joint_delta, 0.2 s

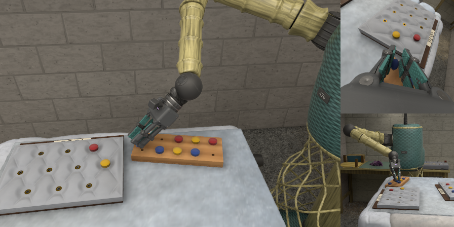R joints 108 31 58 117 -143 -52 -85, 791 12 85, 72 25 -65, 32 -95 -1, 19. Torso joints 772. Camera 750 689 681, -7 -80 -60, -100 9 0

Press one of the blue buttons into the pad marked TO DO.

R514478514466546513464481
